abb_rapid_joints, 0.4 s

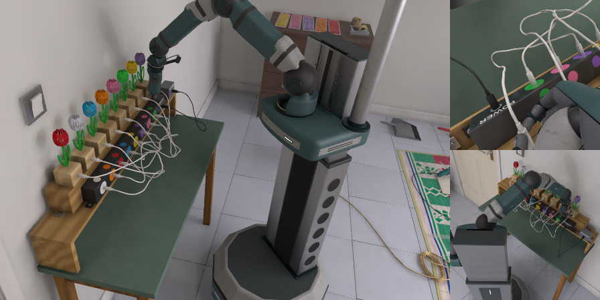R joints 59 50 84 32 -124, 352 -555 244, -16 -70 -69, 42 59 -69, 0, tips 19 35 106, 19 55 108, 7 45 63. Torso joints 730. Base. Camera 877 855 1040, -44 -68 -59, -86 50 7
MoveAbsJ [59.0,50.3,84.1,31.7,-123.8], vmax, fine, tool0;
g_MoveTo 0.1;
Set_thumb [18.9,34.7,106.0];
Set_index [18.8,54.7,108.2];
Set_middle [6.7,44.9,62.7];
Set_torso [730.2];
Set_base [0.0,0.0,0.0];

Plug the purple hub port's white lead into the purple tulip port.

MoveAbsJ [58.9,50.7,83.1,32.2,-123.8], vmax, fine, tool0;
g_MoveTo 0.0;
Set_thumb [21.8,60.7,87.9];
Set_index [24.8,29.7,86.1];
Set_middle [6.7,44.9,63.7];
Set_base [-0.1,0.0,0.0];
